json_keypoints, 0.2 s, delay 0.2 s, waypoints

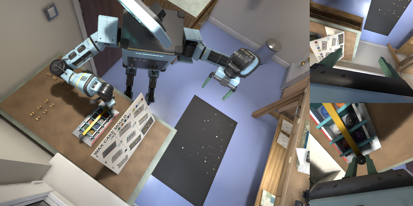R 377 -232 922, 0 0 -100, -75 -66 0, 25. L 402 325 1279, 29 -17 -94, 51 86 0, 110. Base. Camera 799 -103 1974, -40 16 -90, -1 98 18
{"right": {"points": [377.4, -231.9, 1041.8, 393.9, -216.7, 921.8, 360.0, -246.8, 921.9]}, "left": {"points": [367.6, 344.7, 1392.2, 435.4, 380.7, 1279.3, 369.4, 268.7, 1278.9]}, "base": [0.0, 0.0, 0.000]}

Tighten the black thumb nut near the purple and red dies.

{"right": {"points": [376.9, -232.3, 1042.0, 390.4, -221.3, 922.0, 362.5, -242.6, 922.0]}, "left": {"points": [366.7, 344.8, 1391.5, 435.4, 380.6, 1279.1, 369.4, 268.6, 1278.3]}, "base": [0.0, -0.2, 0.000]}
